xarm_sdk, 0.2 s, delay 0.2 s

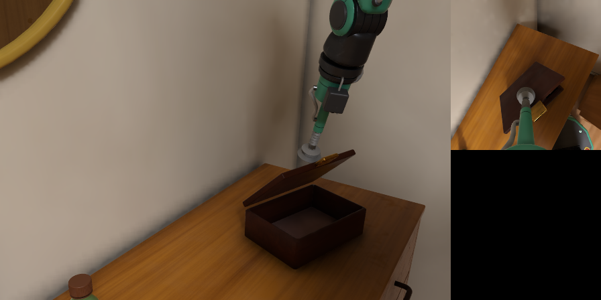R 628 105 969, 33 6 -94, -20 -97 -13, 40. Camera -67 405 1263, 91 -18 -36, -19 -98 2
arm.set_servo_cartesian([628.2, 105.0, 968.7, -171.9, -17.8, -14.2])
arm.set_gripper_position(850)

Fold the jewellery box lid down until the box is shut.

arm.set_servo_cartesian([596.3, 89.4, 910.0, -174.2, -13.9, -13.6])
